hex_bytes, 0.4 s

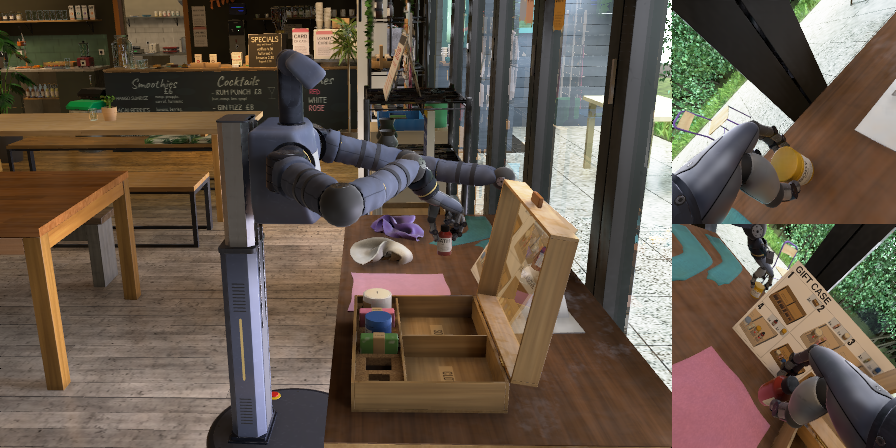R 278 559 1678, 0 100 0, 96 0 29, 31, tips 15 24 124, 23 70 125, 7 70 125, -10 43 56, -22 42 51. L 614 690 2002, 0 100 0, -96 0 30, 46, tips 15 -17 124, 24 -78 125, 6 -78 125, -10 -40 65, -22 -39 59. Base. Camera 743, 0 30 95, 100 2 0

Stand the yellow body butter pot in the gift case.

800800800800800800D47800800800800800800800800800800800800800800800800800800800800800B4D80D79D7F080785C7F88008527FD8018017D08138007E9800800800
